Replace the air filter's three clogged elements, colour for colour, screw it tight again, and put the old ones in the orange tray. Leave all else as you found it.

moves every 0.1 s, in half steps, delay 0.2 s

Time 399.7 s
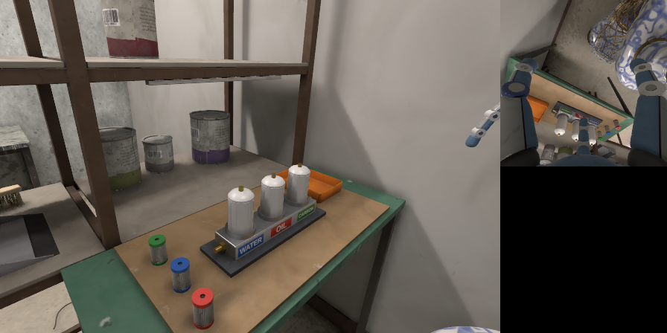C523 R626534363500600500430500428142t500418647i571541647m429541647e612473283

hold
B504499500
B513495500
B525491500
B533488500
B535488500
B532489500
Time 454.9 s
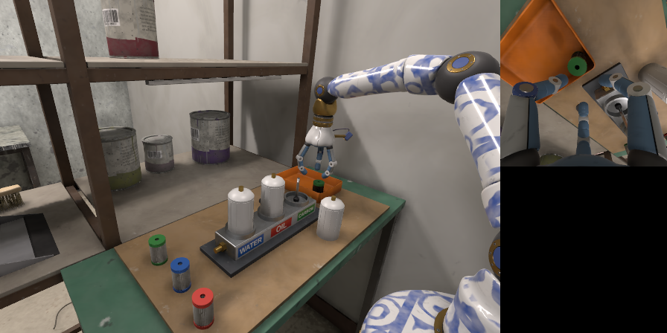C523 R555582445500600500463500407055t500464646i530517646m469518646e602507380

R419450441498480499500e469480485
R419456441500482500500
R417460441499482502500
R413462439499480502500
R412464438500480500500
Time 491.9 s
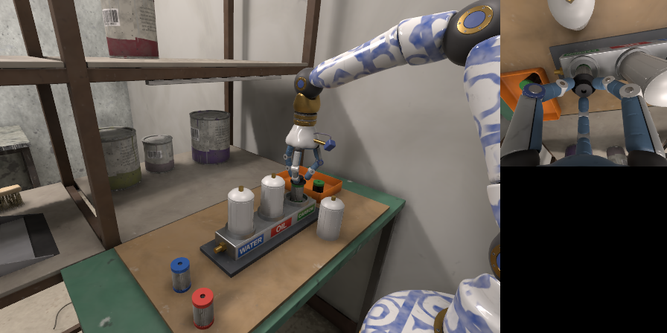C523 R538577421500600500400500491032t500476646i521512646m479512647e590490364

R500500500500392500500
R500500500500398500500
R500498500502408501500
R500500500502442501500
R501500498500480500500
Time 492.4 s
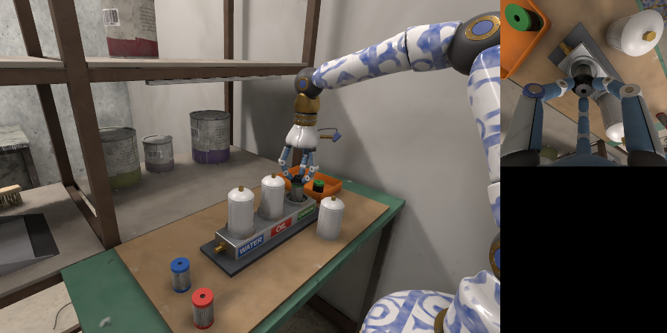C523 R538577421500600500462500407032t500476646i521512646m479512647e596493368

hold
hold
R500500500500494500500t500504500i496498500m504498500
R500500500500488500500
Rm504497500
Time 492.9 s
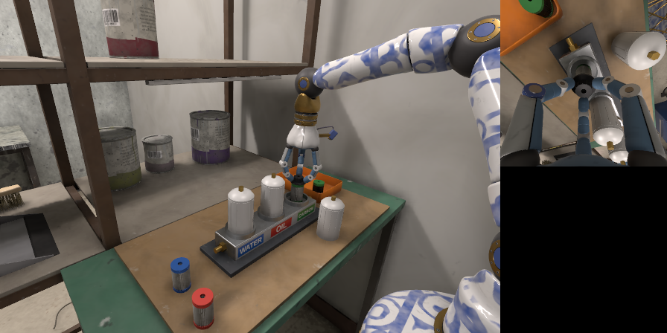C523 R538577421500600500479500402032t500476646i521512646m479512647e598494369

R500500500500502500500t500504500i496498500m505497500
R500500500500532500500t500504501
R500500500500566500500i500501500m500500499
R500500500498592499500t500502499i495498498m506496497e484490488
R500500500498608499500t500508495i487494493m513491492
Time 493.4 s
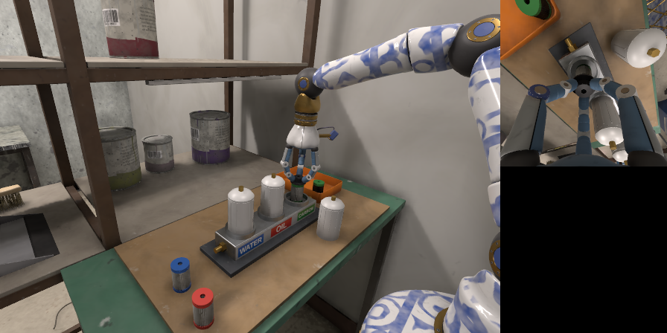C523 R538577421500600500468500405023t500481647i517509647m483511648e597494369

R500500500498616499500t500514492i479490488m520486488
R500498500500618500500t500514492i479490488m520486487
R499498502500618500500m520487488
R499498502500618500500i479492489m519487488
R500498503498618499500e481492489
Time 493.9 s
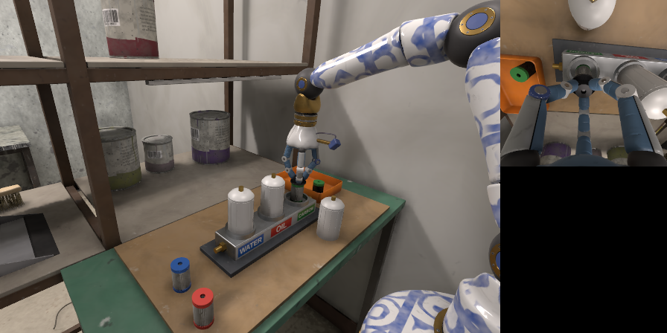C523 R538578421500600500402500478020t500482646i517508646m485510646e591491365

R502498501498618499500i479493489
R502498501500616500500
R500498500500618500500
R502498501498618499500
R502498501498618499500
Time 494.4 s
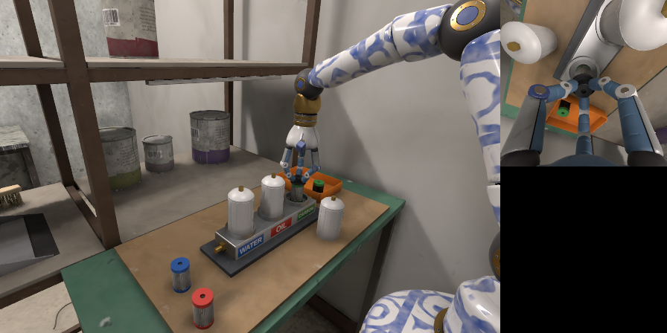C523 R538578421500600500436500577020t500482646i517508646m485509646e585488361

R500498500501616498500e484498491
R500498500500618500500
R502498501500616500500
R500500500498614499500i479494489m518487489
R500498500498606499500
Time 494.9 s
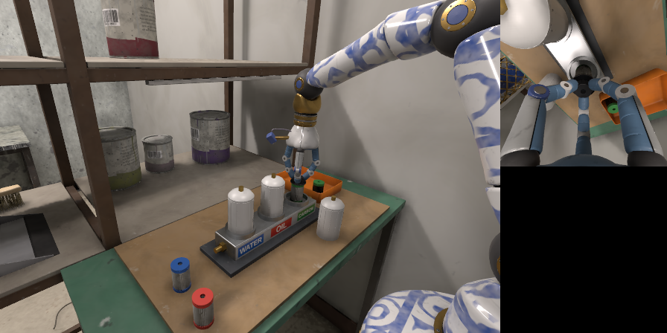C523 R538578421500600500539500592020t500482646i516508646m485509646e580487357

R500498500500592500500
R500498500500576500500
R500498500500564500500
R500500500500554500500
R500498500500548500500
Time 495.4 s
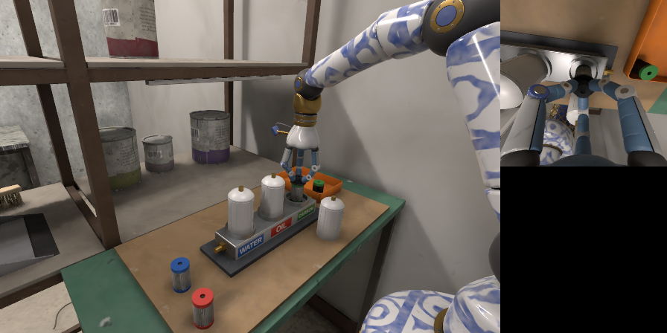C523 R538578421500600499595500530020t500482646i515508645m484508646e576487355

R500498500500546500500
R500500500501546498500
R500498500500546500500
R500498500500544500500e500500500
R500500500500542500500
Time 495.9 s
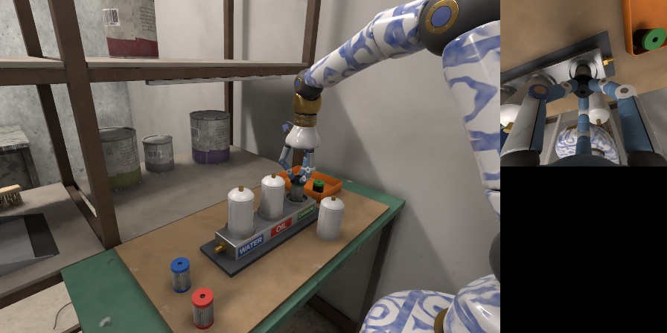C523 R538578421500600500599500485020t500482645i516508646m485510646e573487354

R499498502500538500500t500514493i479495489m518484488
R499498502500524500500
Ri478496489m516482488
hold
hold
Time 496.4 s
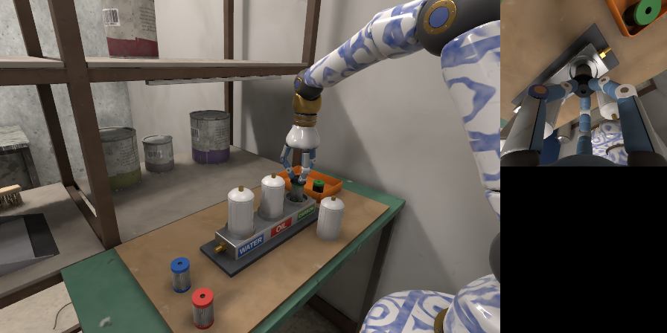C523 R538578421500600499590500456020t500482645i517507646m487512646e572487353

R500500503502498501500t500507497i489497495m509491495
R500498503502496501500t500501500i500499500m501500500
R500498503500496500500t500499500i501500500m499500500
R502498501t500498500i501501500m499500500
R500496500t500498499i501502499m499500499
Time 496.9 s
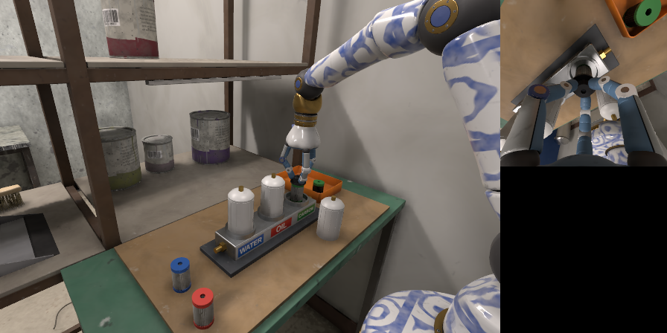C523 R538578421500600500591500458022t500481646i518507646m486513647e573486353

R500492500t500497500i502502500m498500500
R500486500500498500500t500491500i507505500m490504499
R501480498500494500500t500485501i512508501m484506499
R505476494500476500500t500481501i515511501m482508500
R510478490500454500500t500481501i516512501m482508501
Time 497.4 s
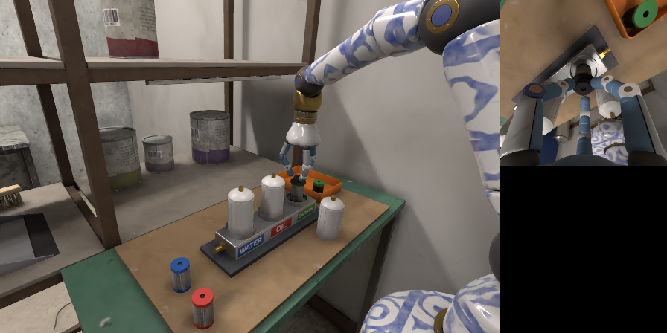C523 R538575421500600500591500459034t500475646i522510646m480515646e573486353

R515484486500428500500t500484500i515510500m485507500
R520488480500408500500
R526492472500398500500
R531494468500394500500m498501500
R533500465500394500500
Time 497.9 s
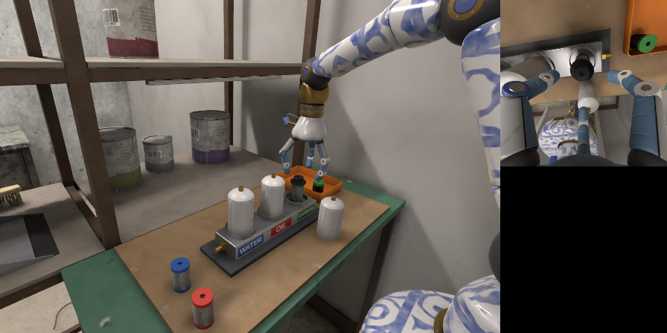C523 R542571417500600500598500518082t500451646i542524647m458524646e577483350

R533502465500394500500
R532504466500394500500
R528508468500396500500
R526512472498396499500
R523514475498400499500
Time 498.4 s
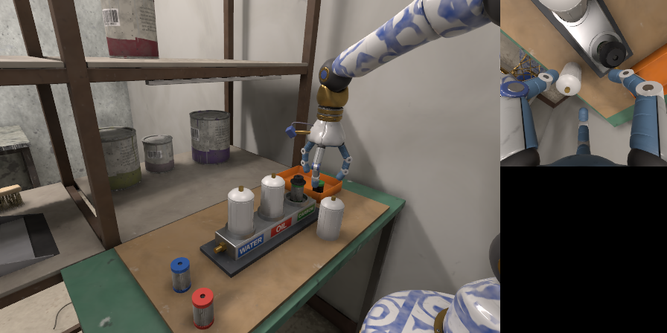C523 R551571408500600501538499592084t500450646i543525646m456525647e585478341

R521514478500418500500
R520512480500438500500
R517512483498464499500
R512510487498486499500
R508504493500496500500
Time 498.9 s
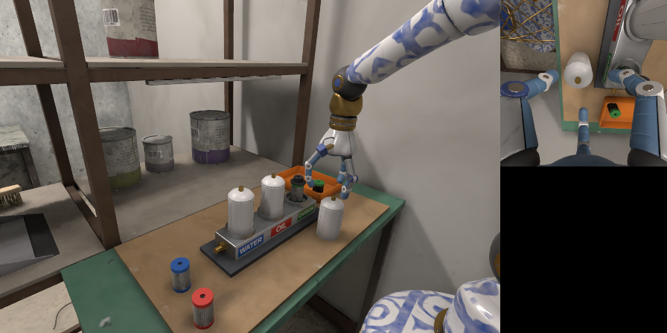C523 R556575402500600501468499595084t500450646i543525646m456525647e588476336

hold
hold
R500500500
hold
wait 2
R500510500t500505500i496498500m504498500
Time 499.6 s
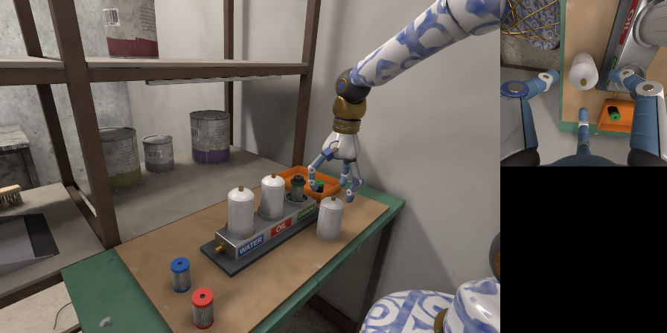C523 R558576400500600500461500592084t500450646i543525646m456525647e589476335

R500522500
R501538498t500505500i496498500m504498500
R501548498t500505500i496498500m504498500
R500552497t500505500i496498500m504497500e502510531
R498546499t500505500i496498500m504497500
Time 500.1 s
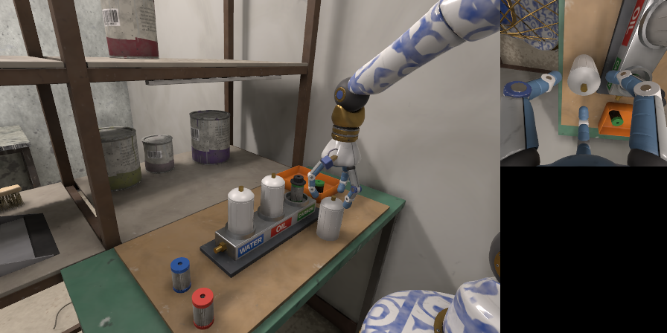C523 R558581400500600500462500592077t500454646i540523646m460523647e588477337

R500534500t500505500i496497500m504497500
R500520500t500505500i496497500m504498500
R501510498t500505500i496497500m505498500
Rt500505500i496498500m505498500
Rt500505500i496498500m505498500
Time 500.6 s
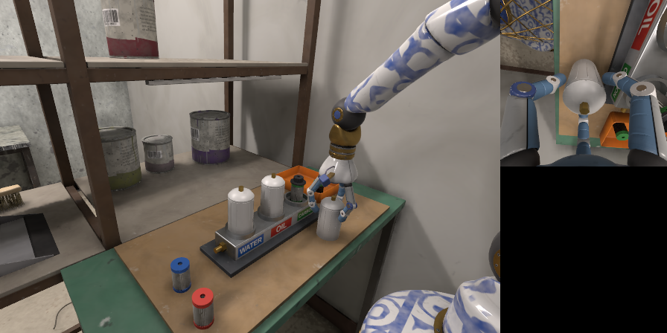C523 R558592400500600500461500592062t500462646i534520647m465520647e588479344

Rt500500501i500501500m504497500
Rt500506498i492496498m508495498
Rt500518494i477487491m522487491
Rt500529487i464479481m534480481
Rt500531486i462478478m537479478
R500496500
